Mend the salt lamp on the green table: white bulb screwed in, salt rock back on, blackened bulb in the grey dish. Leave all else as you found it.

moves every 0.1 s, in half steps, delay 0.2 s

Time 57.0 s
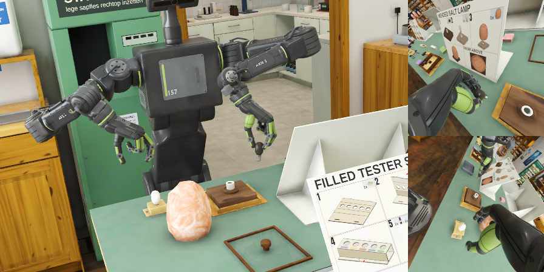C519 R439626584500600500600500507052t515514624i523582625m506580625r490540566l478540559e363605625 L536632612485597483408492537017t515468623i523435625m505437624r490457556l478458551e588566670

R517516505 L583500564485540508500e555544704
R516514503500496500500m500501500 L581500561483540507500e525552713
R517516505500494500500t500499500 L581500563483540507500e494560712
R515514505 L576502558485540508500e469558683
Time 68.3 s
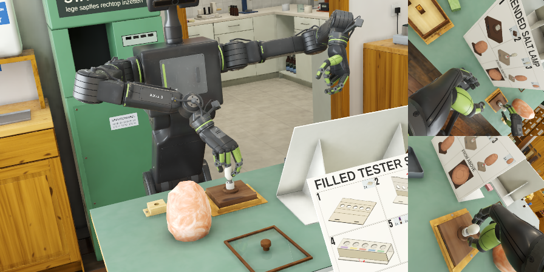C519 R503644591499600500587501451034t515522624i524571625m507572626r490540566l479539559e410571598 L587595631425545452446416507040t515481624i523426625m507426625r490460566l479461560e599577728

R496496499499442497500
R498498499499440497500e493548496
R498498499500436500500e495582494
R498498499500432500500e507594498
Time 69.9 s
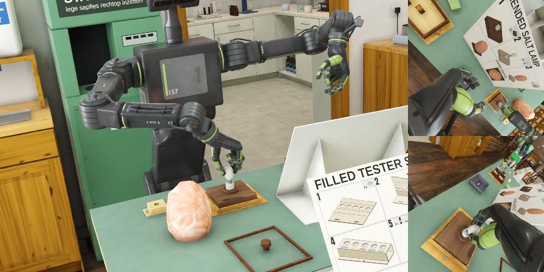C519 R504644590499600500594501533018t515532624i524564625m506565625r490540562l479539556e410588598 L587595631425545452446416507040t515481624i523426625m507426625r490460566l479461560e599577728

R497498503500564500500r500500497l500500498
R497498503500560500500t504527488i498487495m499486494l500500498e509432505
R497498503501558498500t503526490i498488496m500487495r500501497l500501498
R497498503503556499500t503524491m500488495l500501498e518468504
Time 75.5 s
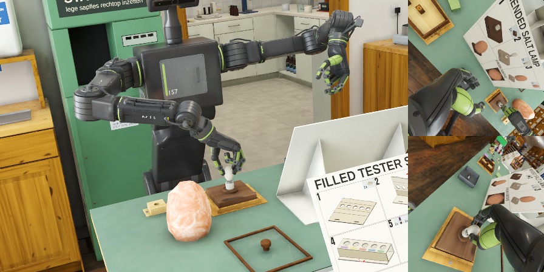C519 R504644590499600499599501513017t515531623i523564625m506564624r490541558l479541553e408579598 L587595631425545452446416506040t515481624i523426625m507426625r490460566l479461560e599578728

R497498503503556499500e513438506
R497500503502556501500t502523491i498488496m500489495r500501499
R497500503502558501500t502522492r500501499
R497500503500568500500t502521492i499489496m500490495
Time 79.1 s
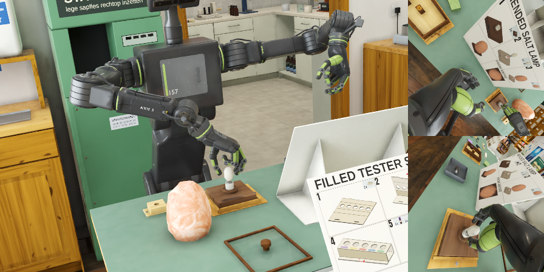C519 R504644590499600500599501514035t515522624i524571625m507572625r490540566l479539560e408580598 L587595631425545452446416507040t515481624i523426625m507426625r490460566l479461560e599577728

R497500501500414500500t500507499i500497500m500496499l500500499
R499498502498418499500t500502500i500497500m500496500l501500500
R499498504498434499500t500504500i500497499
R497498503500468500500t501511497i499491498m499493498r500500499l500500499
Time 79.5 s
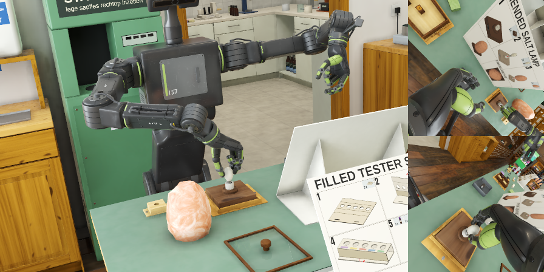C519 R504644590500600500574500567023t515528624i524567625m507566625r490540566l479539559e419591598 L587595631425545452446416507040t515481624i523426625m507426625r490460566l479461560e599578728

R496500501500510500500t502524492i498486496m499488495r500500497l500500497
R496500501498548499500t503533486i497483494m499484493
R496498501497576501500t503530488r500500497l501500497e434484498
R496498501500586500500t503529488r500500497e438464497
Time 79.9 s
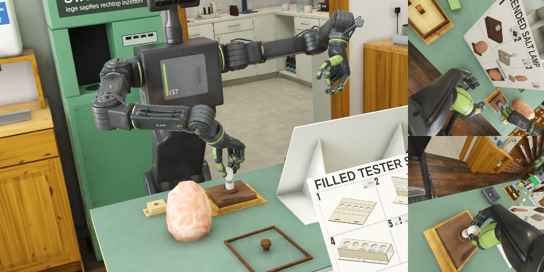C519 R504644590500600500575500566017t515531624i524563625m506564625r490540563l479539557e418592598 L587595631425545452446416507040t515481624i523426625m507426625r490460566l479461560e599578728

R496498501500580500500t503527489i498485495m500486494l501501498
R497498501500574500500t503526490i498486495m500487495r500500497l500500498
R497498501500570500500t503523491i498487496m500488495l500500498e481454500
R497498503500566500500t503522492i498488496m499489496r500501497l500500498e494446500
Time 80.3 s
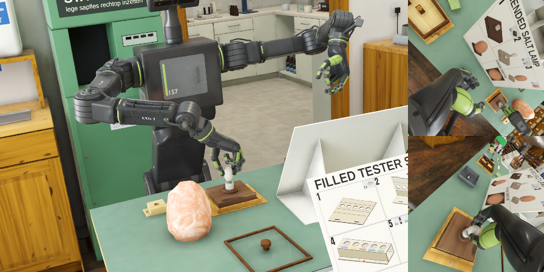C519 R504644591499600500599501512017t515531624i524563625m507564625r491540560l479540555e407584598 L587595631425545452446416507040t515481624i523426625m507426625r490460566l479461560e599577728

R497498503500564500500t503520493l500501498
R497500503500564500500i498489496m499490496
R497500503500570500500t502519494i499489497r499501499l500501499e521494498
R497498503500580500500t502518494l500501499
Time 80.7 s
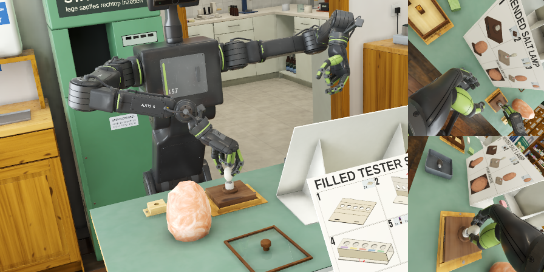C519 R504644591500600500594500465018t515531624i523563625m506564625r491541557l479540552e407577598 L587595631425545452446416507040t515481624i523426625m507426625r490460566l479461560e599577728

R497498503500586500500r499501499
R497500501502598501500r500501499l500501499e570516497
R499500502502608501500
R499500502499612502500e601516507
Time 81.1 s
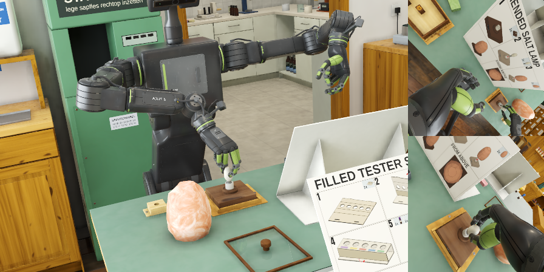C519 R504644591500600500554500416018t515531624i525563625m506564625r490542556l478541551e416579598 L587595631425545452446416507040t515481624i523426625m507426625r490460566l479461560e599577728

R497500503501614503500
R497500503501614503500e598524521
R497502503501612503500e597498526
R497500503501606503500e590486528
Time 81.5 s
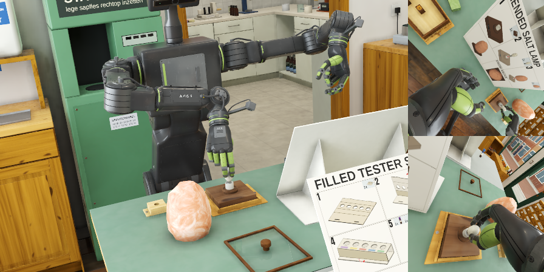C519 R504644590501600500474500403018t515530624i525562625m506564625r490542556l478542551e436583600 L587595631425545452446416507040t515481624i523426625m507426625r490460566l479461560e599577728

R497500503501594503500t502513496i498493498m500494498r500501500
R497500503502572501500t500504499i499498499m500498499r500501500
R497500503502550501500t500499500i500501500m500501500r500499500
R497500503502526501500t500497500i500503500m500503500r500499500
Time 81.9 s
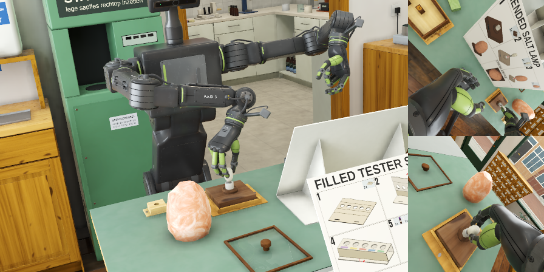C519 R504644590500600499419500441019t515530624i524563625m506564625r490543556l478542551e450583604 L587595631425545452446416507040t515481624i523426625m507426625r490460566l479461560e600578727

Rt500495500i500506500m500505500
Rt500493500i500508500m500507500r500499502l500499501
Rt500495500i500506500m500504500r500499506l501498505
Rl500498504
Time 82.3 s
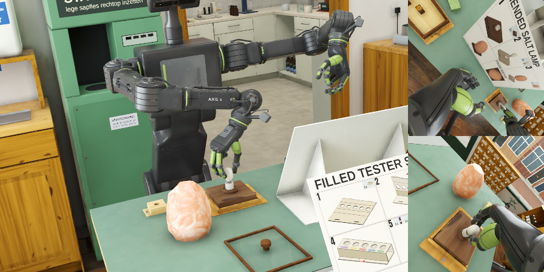C519 R504645591500600500413500451030t515524624i524569625m506569625r490542556l478542551e452585605 L587595631425545452446416507040t515481624i523426625m507426625r490460566l479461560e600578728

R497498501500488500500i499500500l501498504
R497498501500470500500r500500502l501498503
R497496501499446497500r500500502e477466486
R496498501499422497500r500500502l500500502e461448484
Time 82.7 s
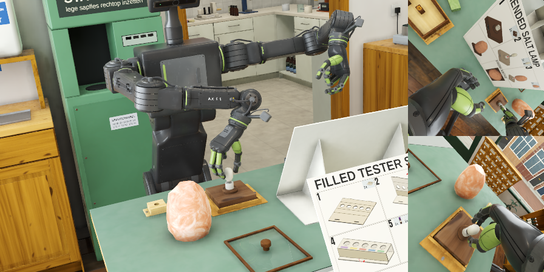C519 R504645591499600500418500442034t515522624i524572625m506571625r490541562l479538556e451584605 L587595631425545452446416507040t515481624i523426625m507426625r490460566l479461560e600578728

R495496503500404500500r500500502 Le497496501
R494498505500394500500r500500502e426478476
R497494501501390498500l500501501 Le499494502
R496502501500390500500
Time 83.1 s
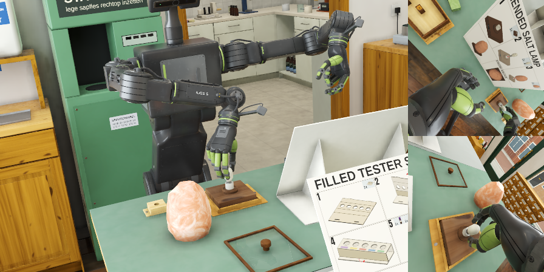C519 R504644591500600500473500404034t515522624i524571625m506571625r490541565l479538558e439575601 L587594631425545452446416507040t515481624i523426625m507426625r490460566l479461560e600578728

R498494499499390497500
R495500503501390498500
R496496501501396498500e416490499
R496498499500408500500
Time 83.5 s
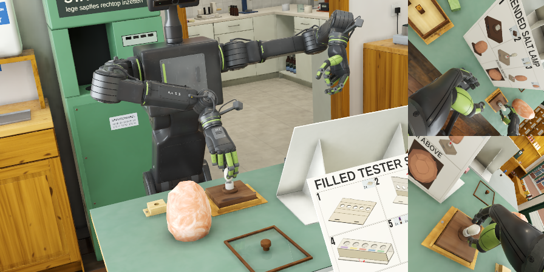C519 R504645591499600500552500415034t515522624i523571625m506571625r490541566l479539559e419573598 L587595631425545452446416507040t515481624i523426625m507426625r490460566l479461560e599577728

R498498499500416500500
R498496499501428498500e478482504
R497498497501438498500
R499498497501444498500
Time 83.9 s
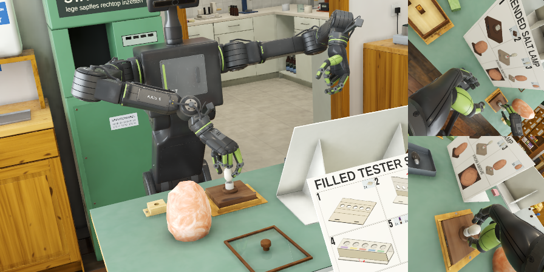C519 R503645591499600500593501462034t515522624i523571625m506571625r490541566l479539559e410569599 L587595631425545452446416507040t515481624i523426625m507426625r490460566l479461560e599578728

R499498497499444497500e493538496
R498496499499438497500e494574494
R496498499500432500500e499594497
R496500501500430500500t500502500i500498500m500498500e519590500
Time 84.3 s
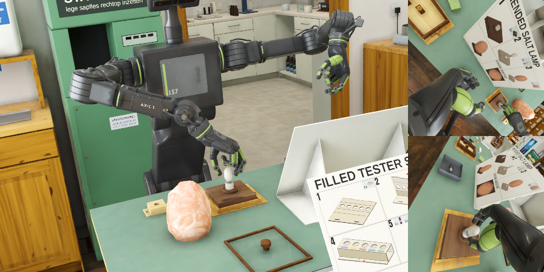C519 R504644590500600500600500504034t515522624i523571625m506571625r490541566l479539559e408576598 L587595631425545452446416507040t515481624i523426625m507426625r490460566l479461560e599577728

R497498501501422498500t500509500i500492500m500492500
R499500502498412499500t501510498i500495499m500496499r500500499
R499496502499420497500t500504500i500495500m500496500r500500501
R497500501500440500500t500499500i500495500m500501500
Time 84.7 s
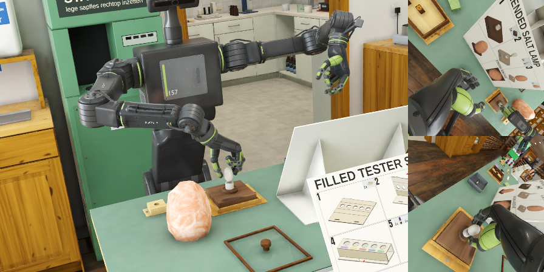C519 R504644590500600500581500558022t515529624i524566625m506566625r490541565l479539559e416590598 L587595631425545452446416507040t515481624i523426625m507426625r490460566l479461560e599578728

R497498501500478500500t499496501i500496500
R497498501498518499500t500504499i500498499m500498499
R494498500497554501500t501515496i499494498m500493498r500500497l500500498
R494498500499580502500t501516496i499494498m500493498l501500497e434480498
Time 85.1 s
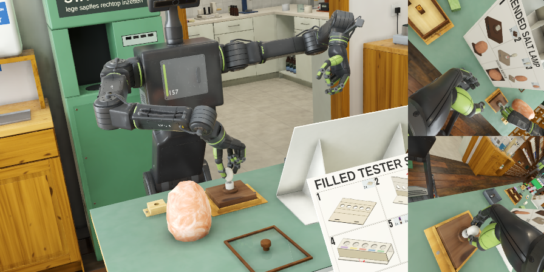C519 R504644591500600500569500573023t515527624i524563625m506566625r490541566l479539559e421592598 L588595631424545452446416507040t515481624i523426625m507426625r490460566l479461560e599578728

R497498501500584500500t502515496i498492498m500493498e442460498
R499498502501576498500t502517495i498489497m500491497r500500497l501501498e461432498
R499498504500568500500t503520493i498488496m500489496l501501498e481412500
R497498503500564500500t503521493r500500497l500500498e501412503
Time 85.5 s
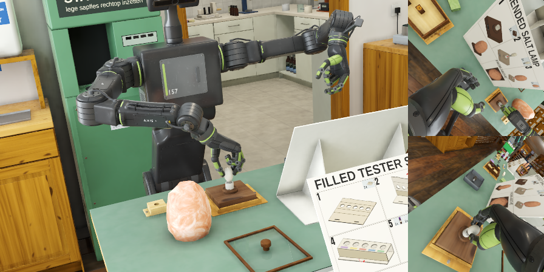C519 R504645590500600500597500523018t515530624i523563625m506564624r490540563l479539556e409583598 L587594631425545452446416507040t515481624i523426625m507426625r490460566l479461560e599577728

R497498503500558500500r500500497l500500498
R497498503500554500500t503524491i498487495m499489495l500500498e515440507
R494498505502554501500t503520493i498489496m499491496r499500497l500501498
R496500505502556501500t503522492m500490496l500501498
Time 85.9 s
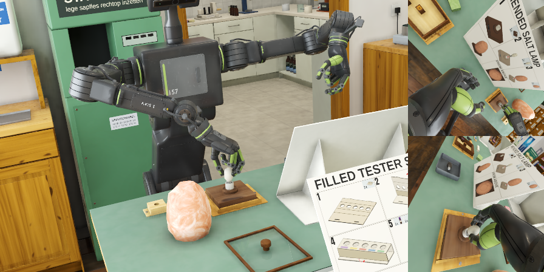C519 R504645591500600500598500480018t515530624i524563625m506564624r491540559l479540553e410567599 L587595631425545452446416507040t515481624i523426625m507426625r490460566l479461560e599577728

R497500503500566500500t504523491i498487495m500488495r500501498
R497498503500576500500l500501499e528514496
R497498503500586500500
R499500502500600500500t503522492r499501499e570512499
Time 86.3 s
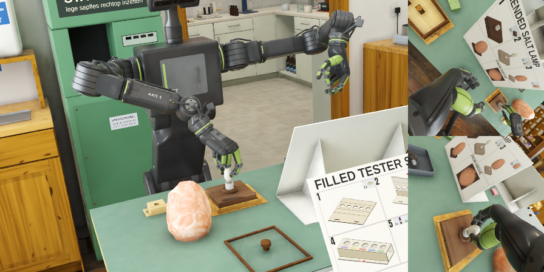C519 R504645591500600500578500437017t515531623i524563625m505564624r490541557l479541551e413567599 L587595631425545452446416507040t515481624i523426625m507426625r490460566l479461560e599577728

R499500502502610501500
R499498502501614503500e599516510
R499500502501614503500
R497500503501616503500e596528522
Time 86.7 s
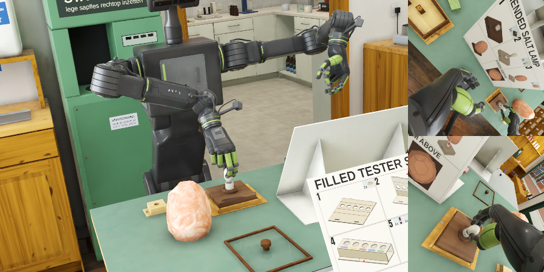C519 R504645591501600500512500401017t515531623i524563625m505564624r490542556l478542551e430570599 L587595631425545452446416507040t515481624i523426625m507426625r490460566l479461560e599578728

R497500503501612503500t502514496i498492498m500493498 Le500496500
R497500503501604503500t500502500i500499500m500499500e574544523
R497500503502590501500t500498500i500502500m500502500e555556519
R497500503502570501500t500497500i500504500m500504500
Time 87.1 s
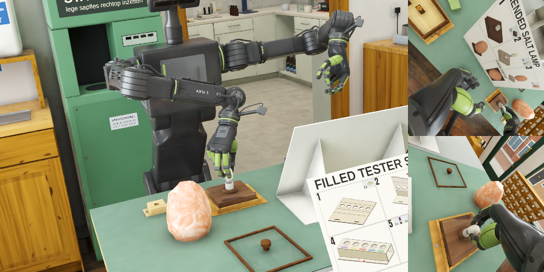C519 R504645590500600499436500423019t515530624i524564625m505564625r490542556l478542551e447577603 L587595631425545452446416507040t515481624i523426625m507426625r490460566l479461560e599577728

R496500505502540501500t500494500i500506500m500506500r500500501l500499501
R497496503500498500500t500493500i500506500r500500502l500498504
R495498503500458500500t500495500m501503500r500499506l500499503e478510491 Le501498498
R496498501500428500500r500499504l501499505
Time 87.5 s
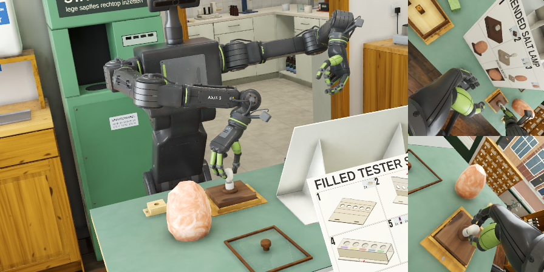C519 R504645591500600500417500445030t515524624i524570625m505570625r490542557l478541552e451582605 L587595631425545452446416507040t515481624i523426625m507426625r490460566l479461560e600578728

R496498501500410500500l501499504
R497496501499396497500i499500500r500500502l501499504
R497498503501390498500r500500502l500500502
R495498503500390500500r500500502l500500502e414474481
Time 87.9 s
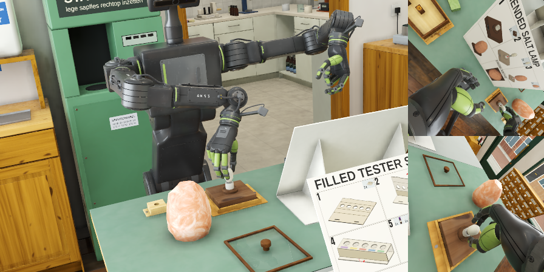C519 R504645591500600500466500406034t515522624i524571625m506571625r490541562l479539558e439580600 L587595631425545452446416507040t515481624i523426625m507426625r490460566l479461560e599577728

R495496503500388500500r500500502
R496496501501388498500r500500502e404482493
R496498501501392498500 Le501500498
R498498499501406498500
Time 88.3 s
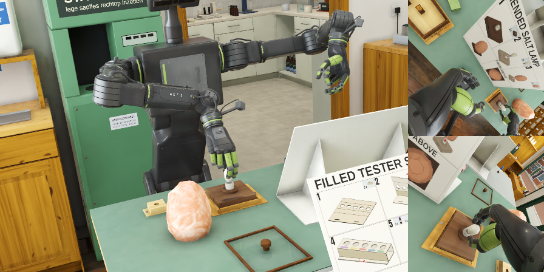C519 R504645591499600500547501412034t515522624i523571625m506571625r490541565l478539560e419575598 L587595631425545452446416507040t515481624i523426625m507426625r490460566l479461560e600578728

R498496499501414498500
R496500499501424498500
R499496497501436498500
R499498497501442498500
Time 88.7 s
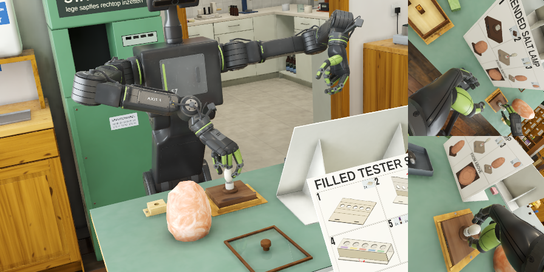C519 R503645591499600500591501459034t515522624i523571625m506571625r490541565l478539560e409572598 L587595631425545452446416507040t515481624i523426625m507426625r490460566l479461560e599577728

R499496497499442497500
R499496497498440499500e497554497
R498498499500434500500e505584497
R496500501500430500500e516596501
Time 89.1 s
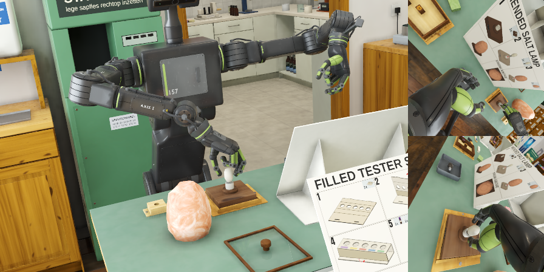C519 R504645590500600499600500501034t515522624i523571625m506571625r490541565l478539560e408577598 L587595631425545452446416507040t515481624i523426625m507426625r490460566l479461560e599578728

R496498501501424498500t500502500
R497500501500412500500t501509499i500497500m500497500r500500499l501500498
R499498502499416497500t500509501i500491501m500490501r500500501l501500500
R499498502499434497500t500504500i500498500m500498500r500499500
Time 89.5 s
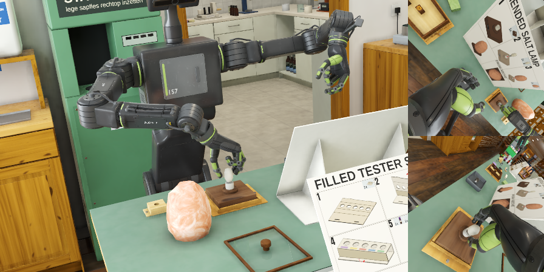C519 R503645590499600500583500555031t515524624i523571625m506570625r490541565l478539559e415591598 L587595631425545452446416507040t515481624i523426625m507426625r490460566l479461560e599577728

R497498501500460500500t501514496i499493498m500493497r500500498l500500499
Rt503526489i499489495m499490494l500500497
R496498501498496499500t503529487i499487495m499487494r500500497l501500497
Rt502526490i499487496m499486495r500500497l501501497
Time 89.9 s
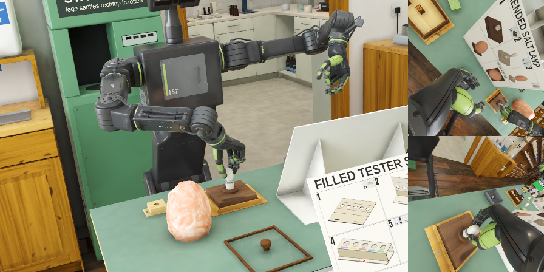C519 R504645590500600501561499579018t516531623i523565624m506565624r490540564l479539558e424593599 L587595631425545452446416507040t515481624i523426625m507426625r490460566l479461560e599577728

Rt501518494i498490498m500489497
Rr500500497l500500498
R497496501500510500500l500500498
R497498501500522500500t502520493r500501497l500500498
